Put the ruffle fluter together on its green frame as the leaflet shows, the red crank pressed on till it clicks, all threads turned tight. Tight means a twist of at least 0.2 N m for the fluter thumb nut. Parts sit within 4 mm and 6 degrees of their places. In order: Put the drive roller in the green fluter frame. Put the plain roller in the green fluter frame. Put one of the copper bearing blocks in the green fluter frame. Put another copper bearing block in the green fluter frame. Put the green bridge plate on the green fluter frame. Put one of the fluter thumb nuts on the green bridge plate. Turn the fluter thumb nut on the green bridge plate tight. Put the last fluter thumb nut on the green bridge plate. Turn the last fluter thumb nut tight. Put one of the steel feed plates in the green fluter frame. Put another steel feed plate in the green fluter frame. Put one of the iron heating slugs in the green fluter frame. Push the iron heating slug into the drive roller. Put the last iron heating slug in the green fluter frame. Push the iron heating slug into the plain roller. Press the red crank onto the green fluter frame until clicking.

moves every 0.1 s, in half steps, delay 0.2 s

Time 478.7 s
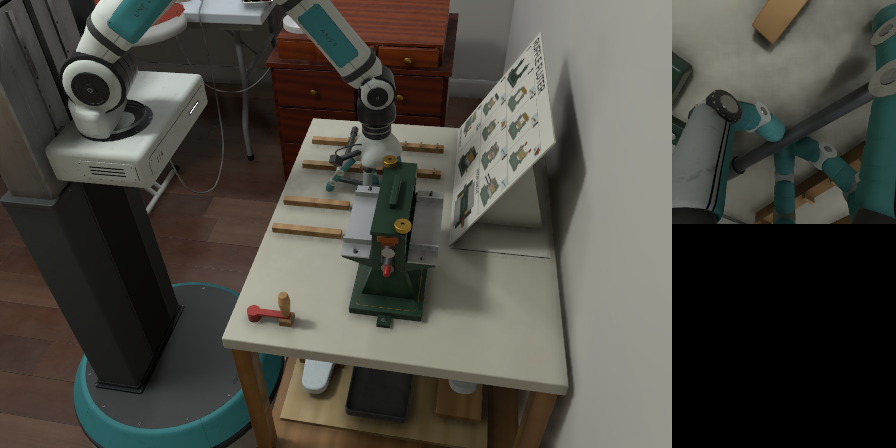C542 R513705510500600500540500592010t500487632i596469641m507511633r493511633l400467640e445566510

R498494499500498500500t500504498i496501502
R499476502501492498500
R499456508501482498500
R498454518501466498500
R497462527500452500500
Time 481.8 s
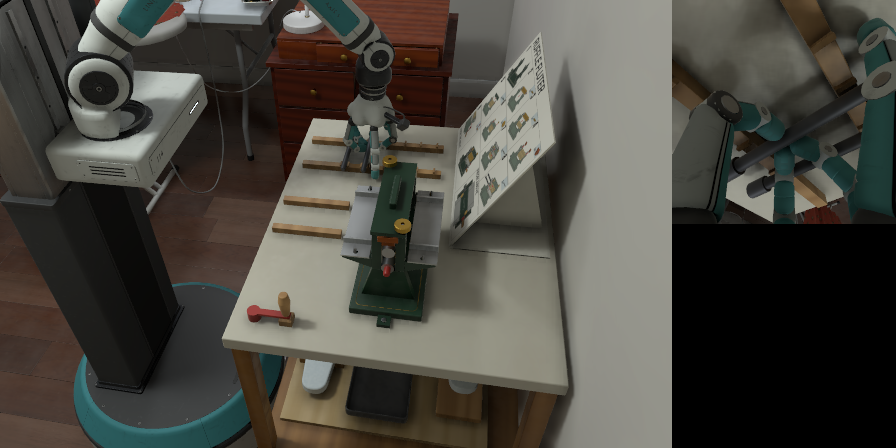C542 R509703546493600502402493519010t500487633i590471645m508511633r493511633l400467640e444568526

Rt500501499m500499499r500499499
Rt500499500m501500500r500501500
R499498497500500500500m501500500
Rt500499500m501501500r499501500
hold
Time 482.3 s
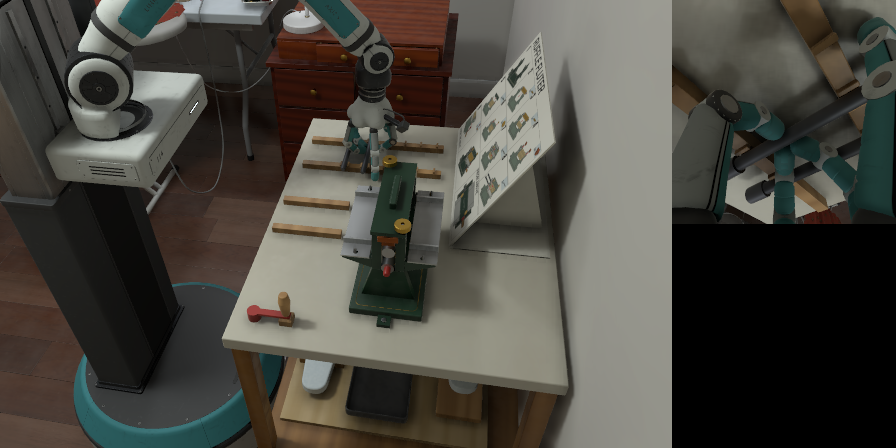C542 R509704545493600501402493519012t500486633i590470645m508511633r493511633l400467640e445568526

Rt500497500m502503500r498502500
Rt500495499i505499497m503504500r497503500l496499497
Rt500496499i512496493l492497494
Ri519494488m501501500l492497493
Ri516495489l495499496
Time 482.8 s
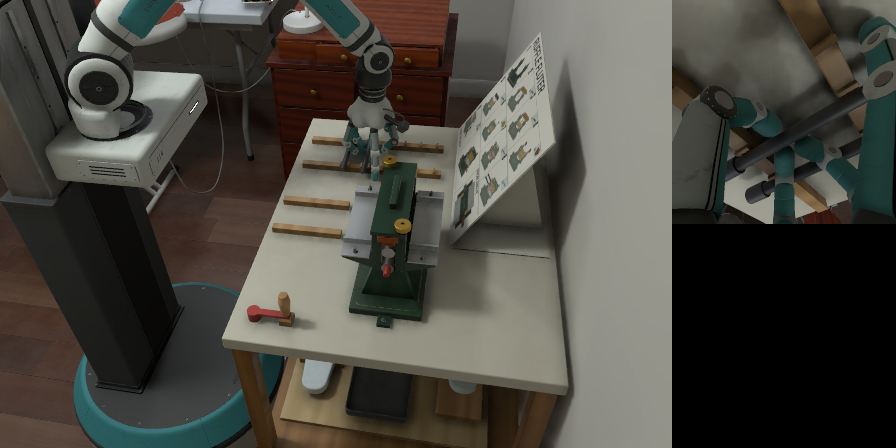C542 R509704545493600501402493519021t500481633i595469642m511515633r490514633l397466638e445568526

Ri510497492l493498494
Rt500501500i505499496
Ri504499496
Ri503499497
R498494499
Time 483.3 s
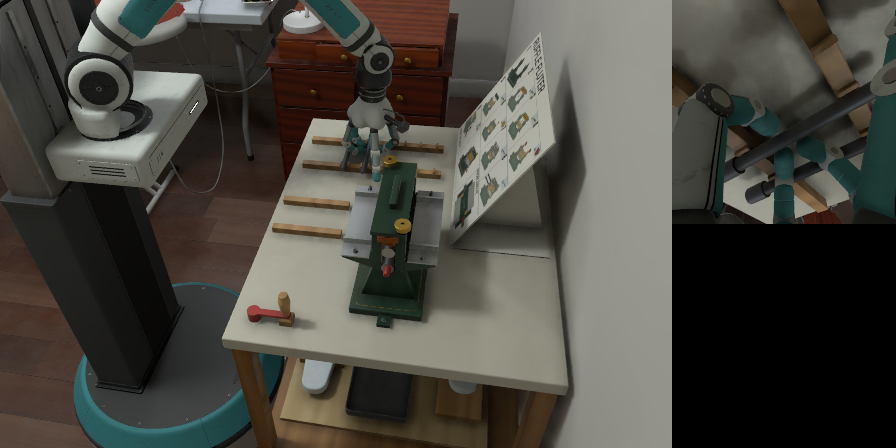C542 R509704545493600501402493519022t500481633i610464632m511515633r489515633l388464630e445568526

R496472499499500496500
R494448500497500490500
R487438500494500475500
R483442500490500461500
R482452502493502459500
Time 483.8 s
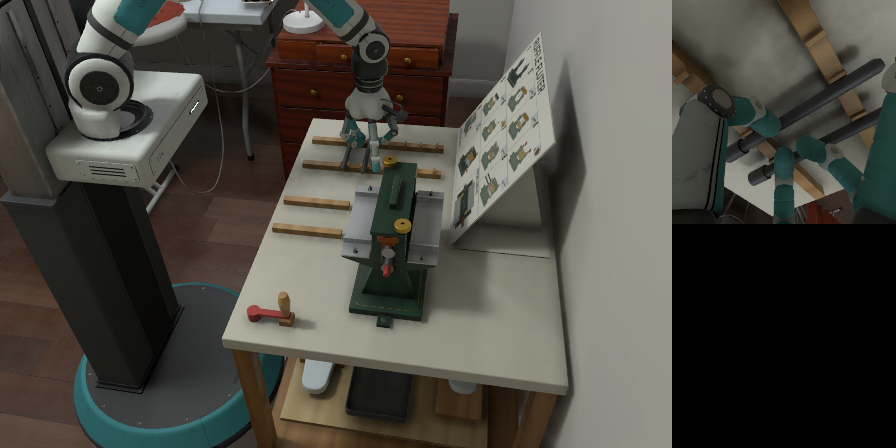C542 R509697545500600500402500519021t500481633i612464630m511515633r489515633l388464630e441564526

R487464502495502466500
R491474501495500477500
R493482502496498486500
R494490500498500493500
hold
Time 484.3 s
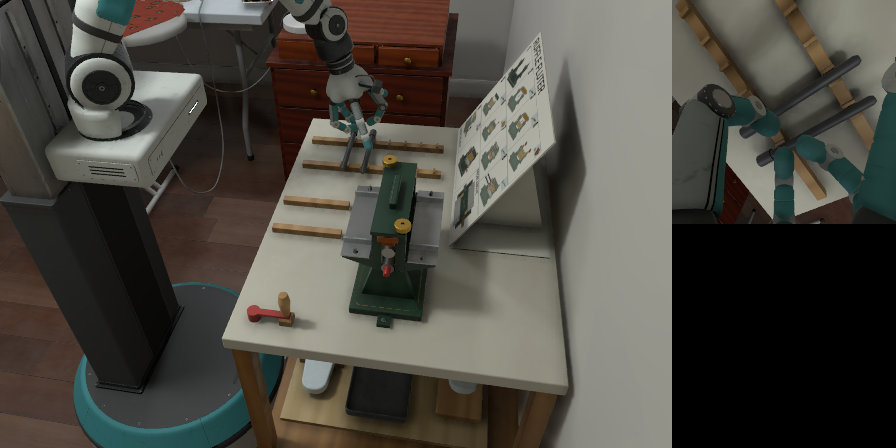C542 R506686546530595493407531518021t500481633i612464630m511515633r489515633l388464630e423551525

hold
hold
Rt500497503i499500501m502503503r498502502l501500501
Rt500482512i493502506m510515512r489515512l507502506
Rt500456517i483505512m526535517r474535517l517505512
Rt500442511i477508514m534547511r466547511l523508514
